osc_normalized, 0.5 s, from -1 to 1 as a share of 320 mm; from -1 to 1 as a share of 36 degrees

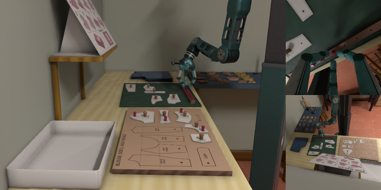R 382 -110 57, 0 0 -100, -50 -87 0, 25, tips 0 -21 152, 18 11 152, -18 10 152. Base. Camera -304 1450 455, 52 -81 -27, -84 -54 0

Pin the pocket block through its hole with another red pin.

[0.001, -0.001, -0.050, 0.000, 0.000, 0.000, 0.77, 0.000, 0.010, 0.000, -0.013, -0.007, 0.000, 0.012, -0.006, 0.000, 0.000, 0.000, 0.000]
